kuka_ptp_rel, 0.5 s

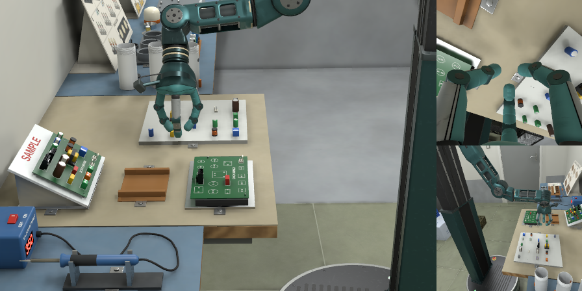R joints -11 20 65 40 -84 88, 470 150 59, 0 0 -100, 15 -99 0, 29, tips 0 -22 153, 20 12 153, -19 11 152. Torso joints 832. Base. Camera 115 1656 749, 15 -89 -43, -99 -16 -2

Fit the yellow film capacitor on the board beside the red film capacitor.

PTP_REL {A1 9.07, A2 6.42, A3 -14.50, A4 0.10, A5 0.69, A6 -11.79}
GRIP(28.9)
